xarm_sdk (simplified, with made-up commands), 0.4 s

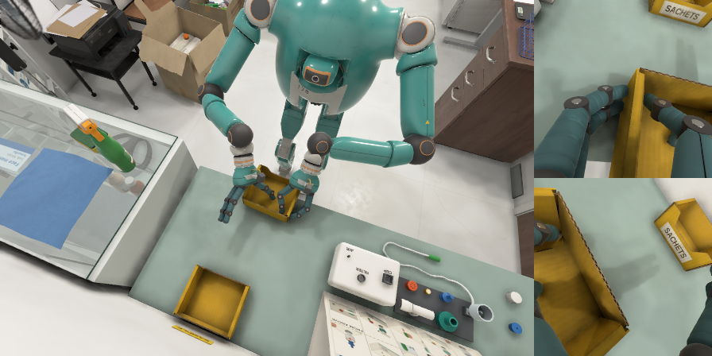R 617 -82 903, 68 35 -65, 72 -51 47, 126, tips 0 -100 127, 12 101 130, -12 102 129. L 577 42 883, 73 -8 -68, 3 -99 15, 18, tips 0 32 144, 12 -1 143, -12 -5 145. Base. Camera 847 40 1651, -42 -13 -90, -31 95 1
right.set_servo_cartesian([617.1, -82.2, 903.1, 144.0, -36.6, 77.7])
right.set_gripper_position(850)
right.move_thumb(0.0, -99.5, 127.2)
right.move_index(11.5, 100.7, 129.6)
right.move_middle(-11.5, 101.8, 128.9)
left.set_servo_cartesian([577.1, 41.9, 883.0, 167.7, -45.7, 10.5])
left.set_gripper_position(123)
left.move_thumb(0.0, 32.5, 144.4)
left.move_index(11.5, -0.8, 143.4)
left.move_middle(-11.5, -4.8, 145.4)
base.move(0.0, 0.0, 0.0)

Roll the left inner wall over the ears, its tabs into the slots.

right.set_servo_cartesian([617.7, -83.1, 891.7, 141.0, -35.1, 78.8])
right.move_thumb(0.0, -105.0, 122.2)
right.move_index(11.5, 102.2, 128.3)
right.move_middle(-11.5, 102.3, 128.4)
left.set_servo_cartesian([577.3, 41.1, 885.7, 160.5, -43.6, 20.0])
left.set_gripper_position(8)
left.move_thumb(0.0, 17.6, 140.4)
left.move_index(11.5, 10.2, 137.4)
left.move_middle(-11.5, 13.9, 134.7)
